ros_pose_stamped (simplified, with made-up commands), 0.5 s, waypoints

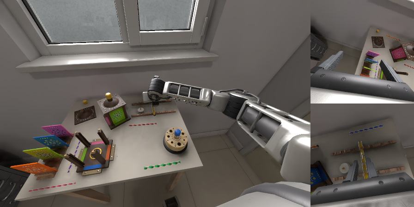R 558 -121 66, 54 -5 -84, -8 -100 0, 25. L 392 420 255, 64 1 -77, 2 -100 0, 110. Base. Camera 120 -21 473, 71 -18 -68, -25 -97 0
right_pose: {position: {x: 0.5582, y: -0.1214, z: 0.0664}, orientation: {x: 0.959, y: -0.040, z: 0.282, w: 0.013}}
right_gripper: {position: 0.0247}
left_pose: {position: {x: 0.3917, y: 0.4198, z: 0.2553}, orientation: {x: -0.940, y: -0.008, z: -0.340, w: 0.004}}
left_gripper: {position: 0.1100}
base: {forward: 0.0000, left: 0.0000, turn_left: 0.000}

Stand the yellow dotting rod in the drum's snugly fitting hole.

right_pose: {position: {x: 0.5540, y: -0.1212, z: 0.0268}, orientation: {x: 0.954, y: -0.050, z: 0.294, w: 0.014}}
left_pose: {position: {x: 0.3918, y: 0.4199, z: 0.2551}, orientation: {x: -0.941, y: -0.008, z: -0.340, w: 0.004}}
